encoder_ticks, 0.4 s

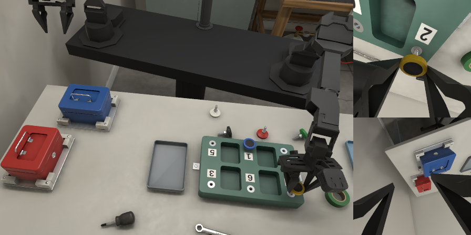R joints 7 -24 115 4 57 -2, 395 -413 233, 53 13 -84, -16 99 6, 66. L joints 2 35 65 -4 59 22, 651 464 80, 37 4 -93, -31 95 -8, 37. Camera 1025 224 748, -60 -18 -78, -31 95 2
2133,1770,3359,2098,2692,2021,66,2066,2445,2789,2006,2714,2299,37

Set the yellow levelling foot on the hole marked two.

2133,1770,3359,2098,2692,2021,66,2043,2445,2788,2092,2715,2069,27
